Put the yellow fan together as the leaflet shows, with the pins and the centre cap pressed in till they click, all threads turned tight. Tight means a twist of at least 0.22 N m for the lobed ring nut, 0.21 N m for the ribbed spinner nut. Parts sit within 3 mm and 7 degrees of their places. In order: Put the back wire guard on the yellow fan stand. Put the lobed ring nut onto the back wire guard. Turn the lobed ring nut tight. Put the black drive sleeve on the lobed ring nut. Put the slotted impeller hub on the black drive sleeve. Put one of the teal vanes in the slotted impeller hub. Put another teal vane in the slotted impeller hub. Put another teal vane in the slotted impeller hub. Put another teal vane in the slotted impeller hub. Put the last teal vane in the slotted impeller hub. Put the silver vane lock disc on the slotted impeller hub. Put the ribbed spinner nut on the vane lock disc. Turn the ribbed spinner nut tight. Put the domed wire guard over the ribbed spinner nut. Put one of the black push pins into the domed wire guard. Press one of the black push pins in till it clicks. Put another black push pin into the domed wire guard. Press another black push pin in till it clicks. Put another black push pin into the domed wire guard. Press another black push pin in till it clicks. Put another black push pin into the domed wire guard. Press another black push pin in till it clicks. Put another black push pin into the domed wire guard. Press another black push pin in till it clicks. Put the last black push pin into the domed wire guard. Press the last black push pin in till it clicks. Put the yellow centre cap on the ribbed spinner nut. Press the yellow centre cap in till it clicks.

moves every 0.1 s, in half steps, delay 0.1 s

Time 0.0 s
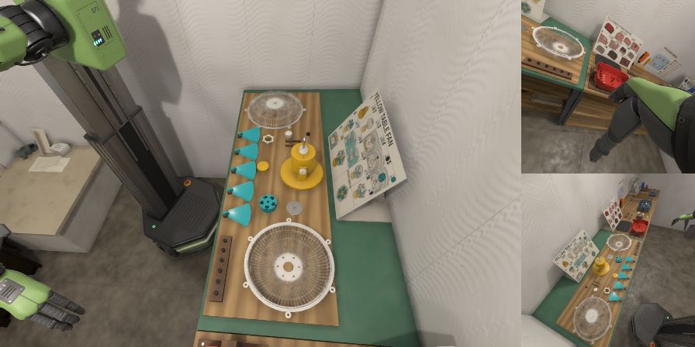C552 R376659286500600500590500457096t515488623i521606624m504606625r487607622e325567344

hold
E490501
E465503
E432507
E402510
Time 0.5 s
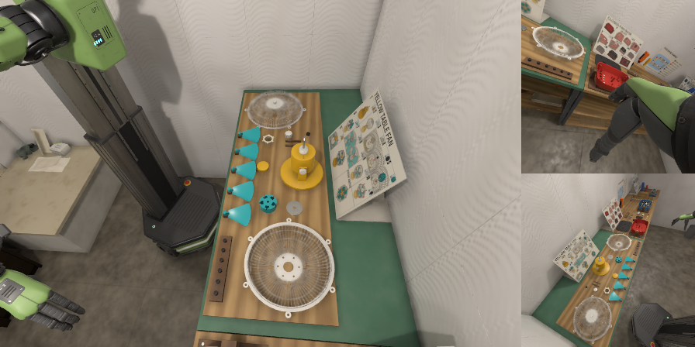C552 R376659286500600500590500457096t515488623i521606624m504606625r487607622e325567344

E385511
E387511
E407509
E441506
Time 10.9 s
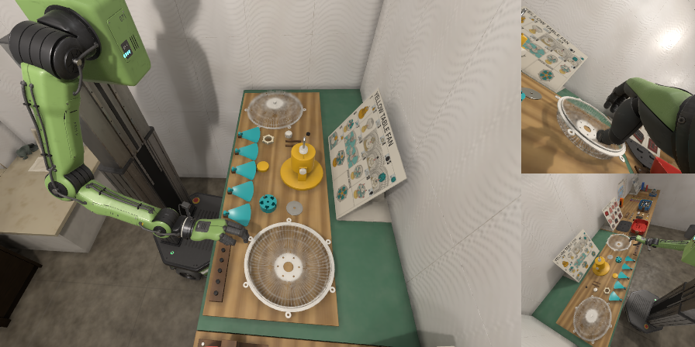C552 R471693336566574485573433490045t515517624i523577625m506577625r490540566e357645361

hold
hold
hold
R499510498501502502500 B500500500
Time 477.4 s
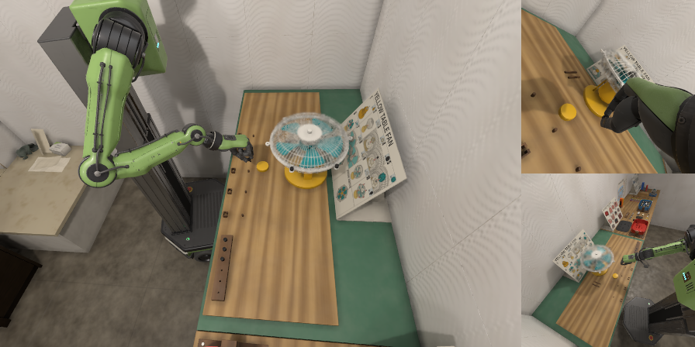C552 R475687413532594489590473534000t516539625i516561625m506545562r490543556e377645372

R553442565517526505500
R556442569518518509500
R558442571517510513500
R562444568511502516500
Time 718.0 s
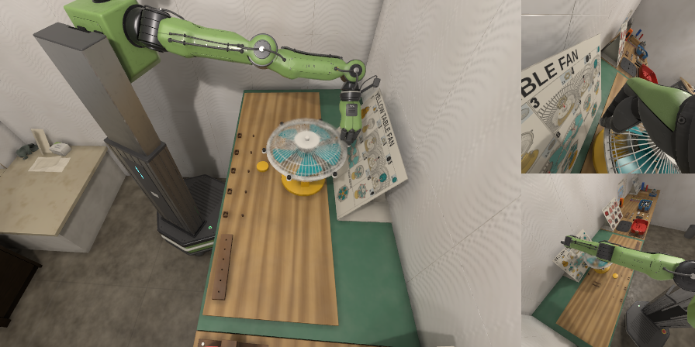C552 R566671415501600499491499400000t515540624i517551625m506544569r490541561e495610455

R502446504510508498500t501509497i502491497r500500499
R495454527514510502500t501510496i502490496m500500498
R491472553519512506500t501511496i502488495r500501498
R488486575522510508500t502512496i502487495m500501498
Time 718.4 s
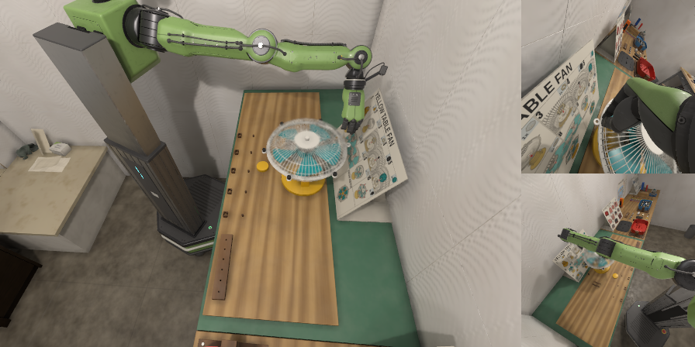C552 R565661419502600508484508402000t515541624i517551625m506544568r490541560e495605453

R483494586521510513500t502514496i502487495m500501498r500501498
R479500588519508514500t501506498i501495498m500500497r500501497
R477504587517506514500t501503499i500497499m500500498r500500499
R473512583512504516500m500500501r500500501
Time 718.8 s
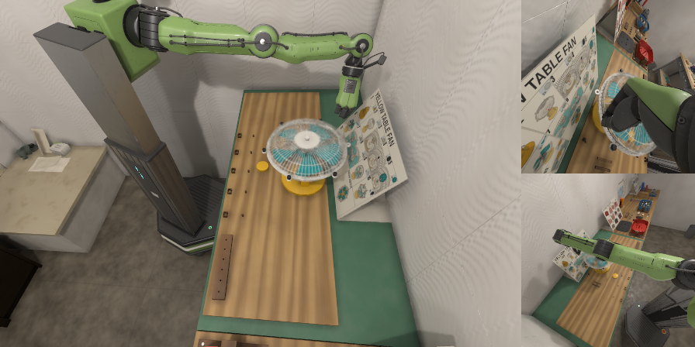C552 R561660437494597522476520405000t515541624i517551625m506544565r490543557e496603458

R468522579507502519500t500503499m500500502r500499502
R464532569504502520500m500500503r500499502
R460540564501502520500
R459544559500500521500r500500501
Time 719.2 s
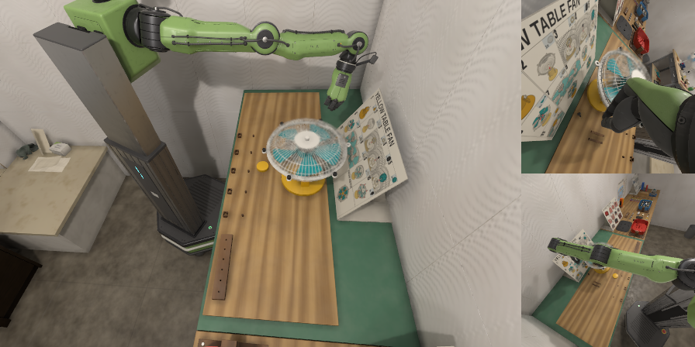C552 R554665453481594527471521407000t515540624i517551626m506544567r490542559e497604466

R458544557499498520500r500500501
R458544554495498517500
R462542549494498516500
R470532537497498513500
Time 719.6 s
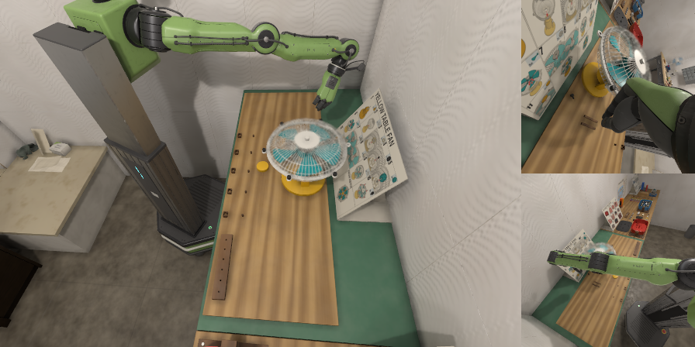C552 R545675465468592524469514406000t515540624i517551626m506544568r490541560e496608474

R479520527499498507500
R489510512i501497499
hold
R498498499500500500500i500497499
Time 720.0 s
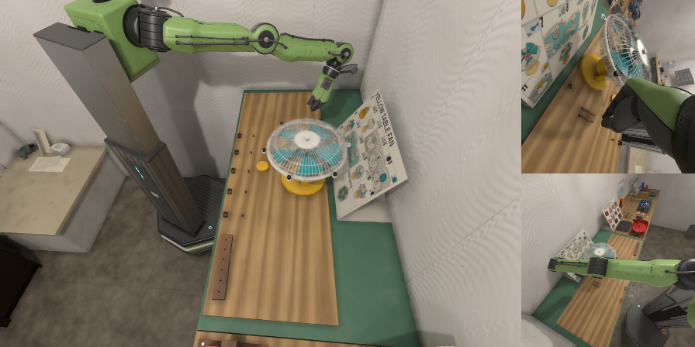C552 R541679470463590523470512405000t515540624i518552626m506544568r490541560e495611479

R500498500
R500500500
R500508500e500508500
R500520500e500522500
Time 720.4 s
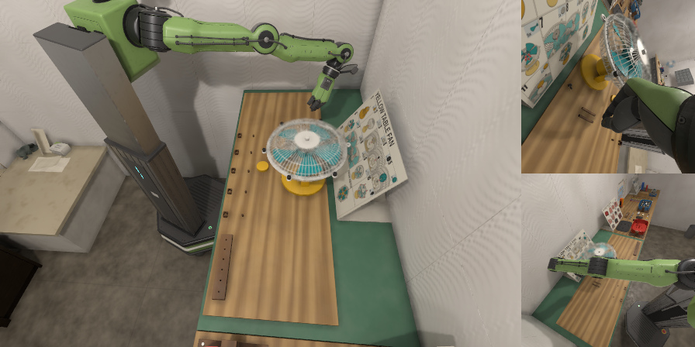C552 R541679469463590523470512405000t514540624i517552626m506544568r490541560e495611479

R500534500e500536500
R500544500e500542500
R500554500e500544503
R500552500e500546503
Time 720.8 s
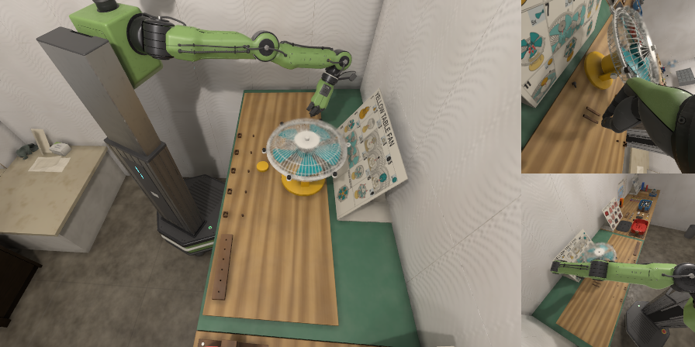C552 R541686469463590523470512405000t514540624i517552626m506544568r490541560e495617479

R502548501e499546502
R502546501e500546500
R502546501e500546500
R500544500e500546500
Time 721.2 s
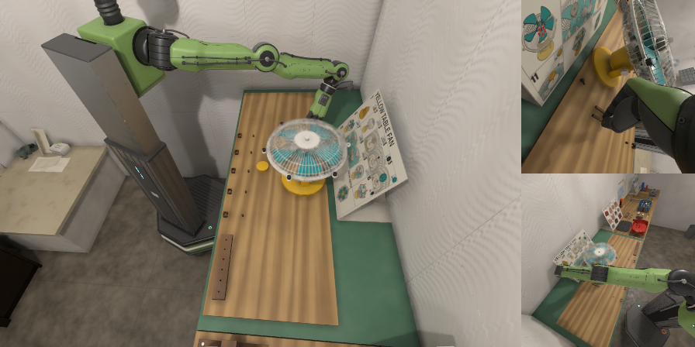C552 R541698469464590523470512405000t514540624i517552626m506544568r490541560e495627479

R500544500e500546500
R500546500e500546500
R500542500e500546500
R502530501e500542497
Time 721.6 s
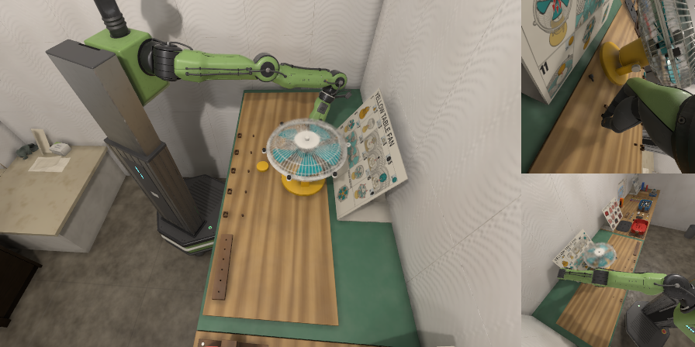C552 R541708469464590523470512405000t514540624i517552626m506544568r490541560e495637479

R500516500t501503499e500526497
R498504499
Ri501497499
hold
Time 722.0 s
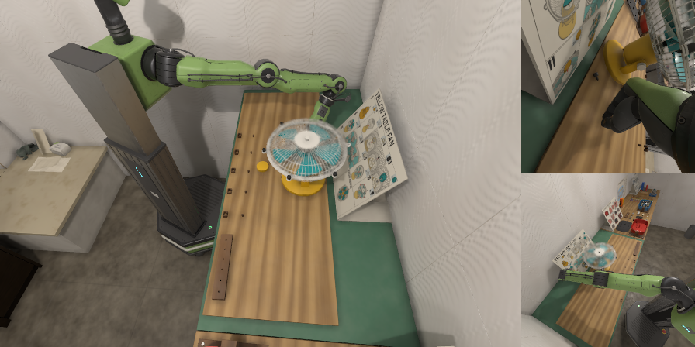C552 R541711469463590523470512405000t515540624i517552626m506544568r490541560e495643479

hold
Rt500503498
Rt500500499i500501500
Rt499488502i498517503m500499502r500500501
Rt499471504i497535503m500499504r500499502
Rt500455501i498544499m500500505r500499504
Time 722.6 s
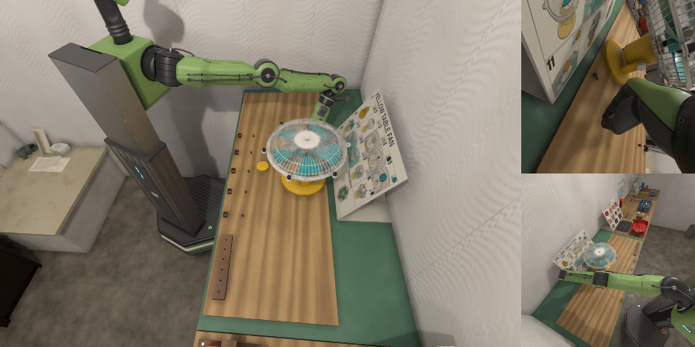C552 R541711469463590523470512405000t515538624i517555626m506544568r490541560e495643479

Rt501461498i499538495m500500505r500499505
Rt501472495m500500502
Ri500514496m500500502
Rt500494498
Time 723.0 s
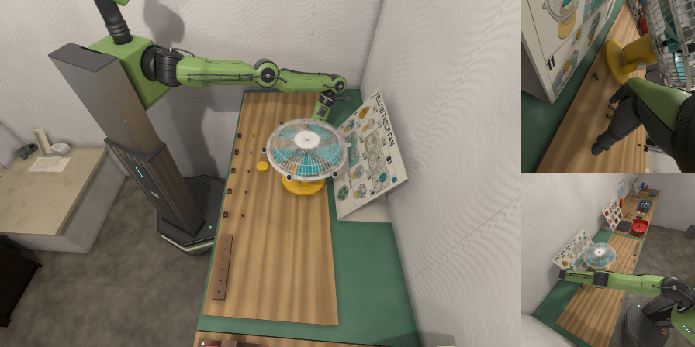C552 R541711469463590523470512405064t515493625i515600625m506543574r490540565e495643479

Rt501500500i500499500
R501500498498502499500t500510501i500490501
R501502496494508498500t500516501i500488501
R501502490490512494500t500515498i500490500e500506497
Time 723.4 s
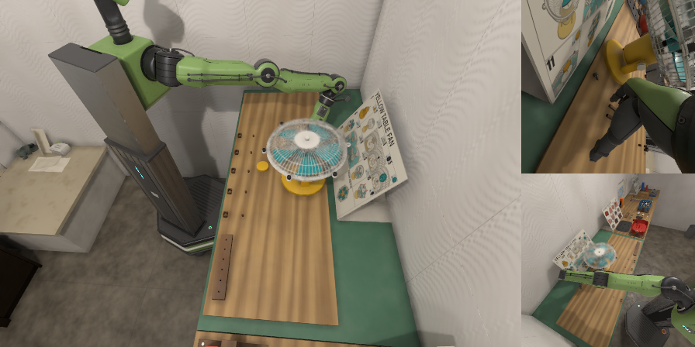C552 R541711469463590523470512405070t515488623i515602625m506544575r490540566e495643479

R502502486487516491500t500512493i500490491e500502497
R502502483485520490500t501512485i500489485
R500504482485522490500t501511485i501489483
R502502483485522490500t501512489i501490489
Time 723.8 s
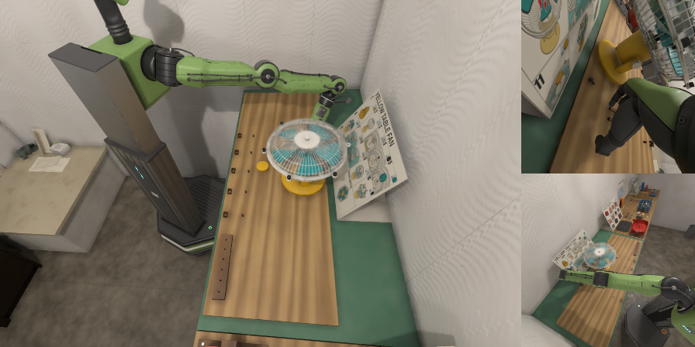C552 R542711466471594518459505409039t515509617i515583618m506544575r490540566e495644478

R502502483482522490500t501512495i501489496
R502502483482520490500i501490499
R502502483484520488500t500503499i500495500
R502504483485520490500i501496500
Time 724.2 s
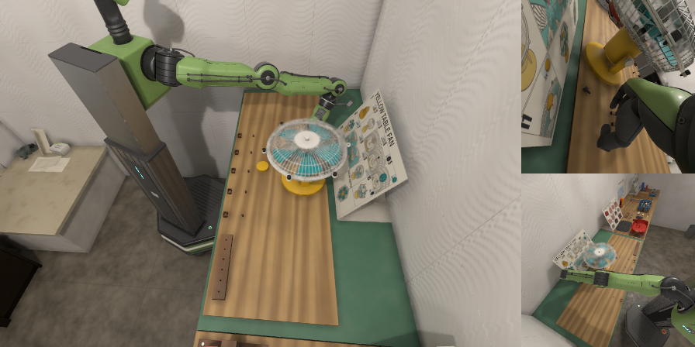C552 R543712463480597511447499416021t517522607i517572608m506544575r490540566e495645477

R503504484487516491500i500498500
R503502484488512492500t500502500
R503502484491508492500t501503500
R505504483492506493500t501500500i500499500
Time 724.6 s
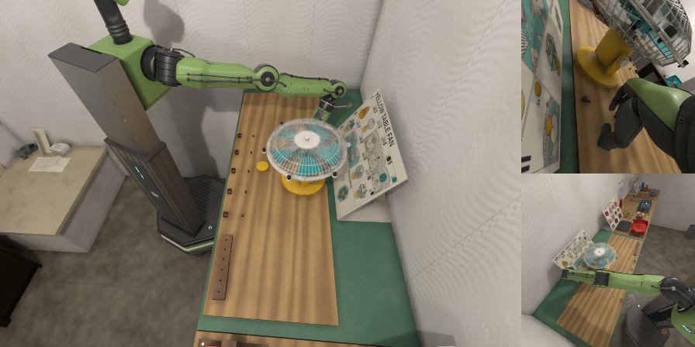C552 R544713458489599502435495424017t516524606i517567608m506544575r490540566e495646476

R506504481492502493500t501504499i501494498m500500498r500500499
R506504481491500495500t500501500i500499500m500500499r499500500
R505506483493500496500t500505499i501496498m500500498r500500499
R505506483493500496500t500500501i500503501m500500501r500500501
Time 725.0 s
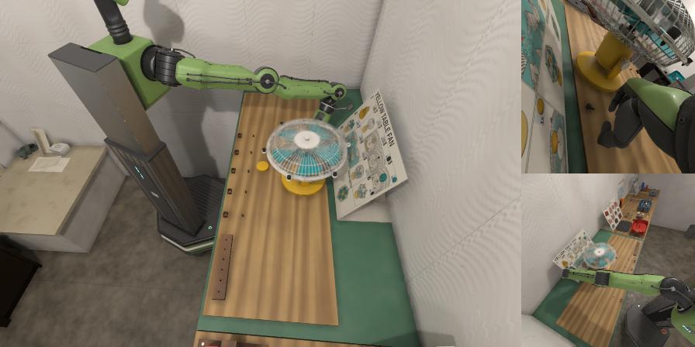C552 R545714455493600498433494426013t517526606i518564607m506544574r490540566e494648474

R506504481494498495500
R506506481495498496500i499503501
R506506484495500496500
R503508487497500495500
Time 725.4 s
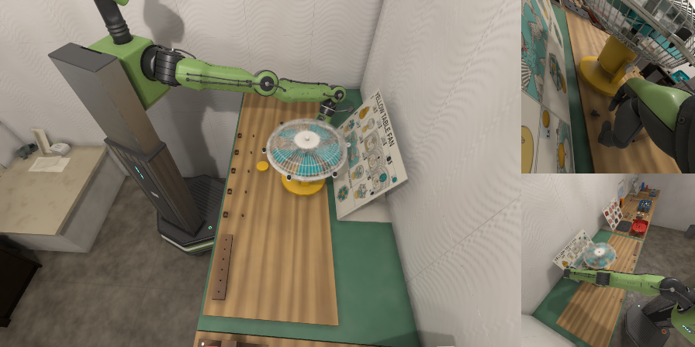C552 R546715451497600493433492426012t517528606i518566607m507544574r490540566e494650473

R505508488
R503508487498500496500
R503508487498500496500
R505508488
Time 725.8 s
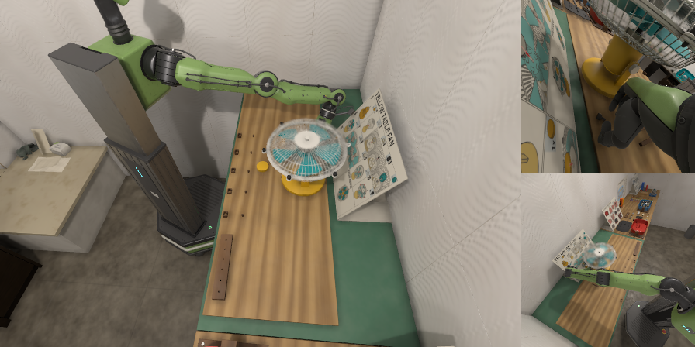C552 R548717447500600491433493426013t517527607i517566607m507544574r490540566e494650472

R504506490500498497500e500502497
R502502494
R500500497498500499500
hold
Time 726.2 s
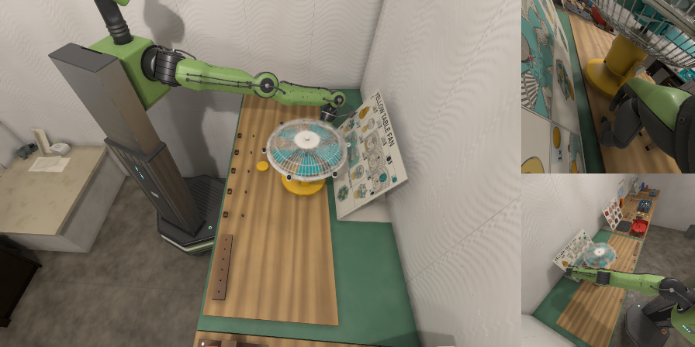C552 R549718445502599490434494425013t517527607i517566607m507544574r490540566e494650471

hold
hold
R501508498501500498500
R503516497501498496500
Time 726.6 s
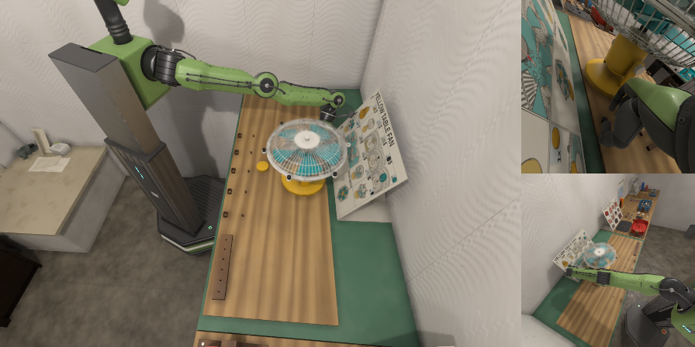C552 R549718445503599490433494426013t517527607i517566607m507544574r490540566e494650471

R501518498501498496500
R501516498500500497500
R501514498500500497500
R500512500500500497500
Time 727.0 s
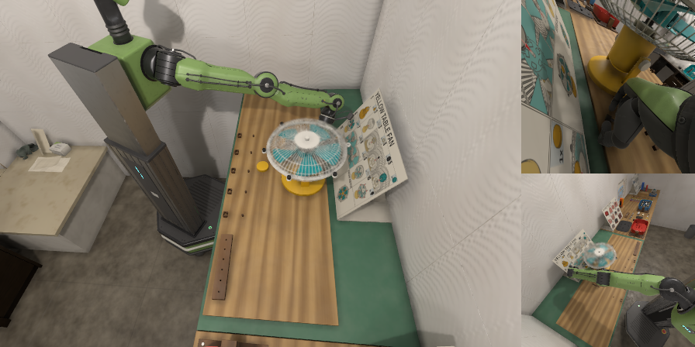C552 R549722444505599490434496425013t517527607i517566607m507544574r490540566e494650472

R500506500
hold
hold
R500504500
R500506500497500500500
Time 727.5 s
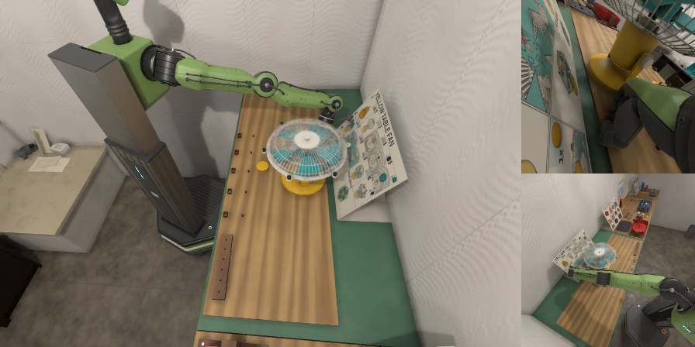C552 R549723444507599491434497425012t517528606i517566607m507544574r490540566e494651472

hold
hold
Rt500503501i500496500
Rt500504501
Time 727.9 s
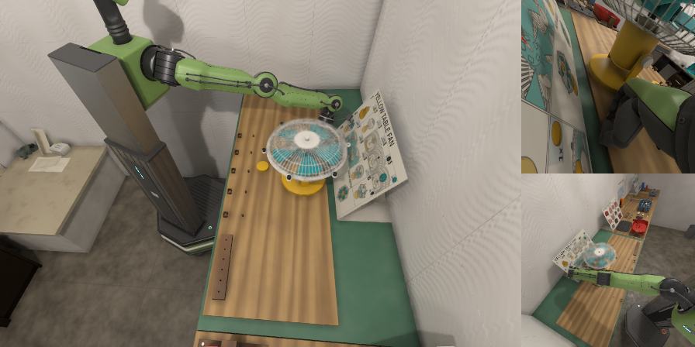C552 R549723444508599490434497425012t517528605i517566607m507544574r490540566e494651472

Ri500495500
Ri500495500
Rt500503501i500495500
Ri500495500
